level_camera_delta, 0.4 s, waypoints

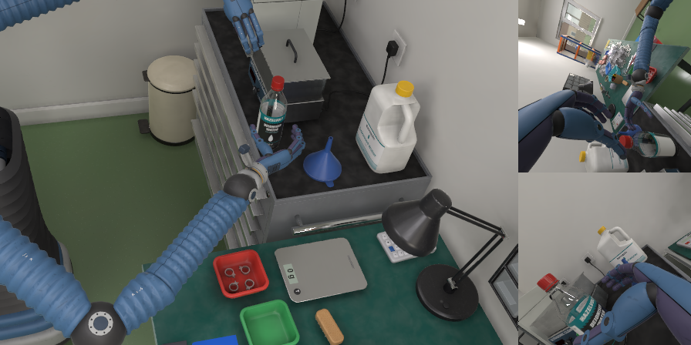R 175 1136 1175, -5 0 100, 100 0 5, 103, tips 15 -17 141, 23 100 142, 6 101 142, -11 101 137. L 74 919 1267, 38 93 -2, -32 15 94, 55, tips 15 -6 144, 23 -76 143, 6 -76 142, -11 -77 138. Camera 2100, 9 74 66, 99 -12 0

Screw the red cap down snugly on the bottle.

R501491454500500500501t500500500m500500500r500500500 L499500501500500500501t500500500
